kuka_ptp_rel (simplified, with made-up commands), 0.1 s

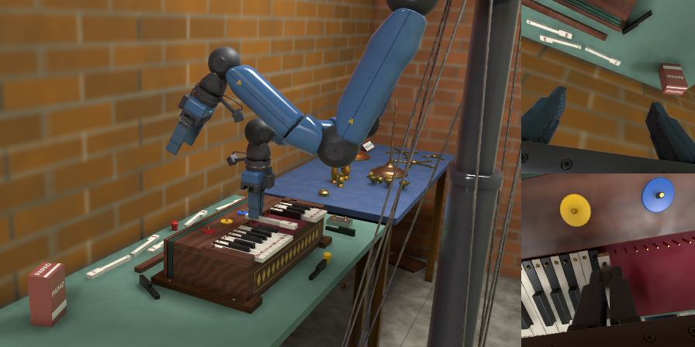R joints -38 14 80 0 -94 -128, 430 59 157, 0 0 -100, -23 -97 0, 11. L joints 0 15 114 0 -101 0, 584 217 368, 47 0 -88, 0 100 0, 94. Torso joints 832. Base. Camera 91 1489 677, 22 -94 -27, -97 -24 4

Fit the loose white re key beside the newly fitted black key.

R: PTP_REL {A1 0.01, A2 0.07, A3 -0.90, A4 -0.01, A5 0.82, A6 -0.01}
R: GRIP(0.1)
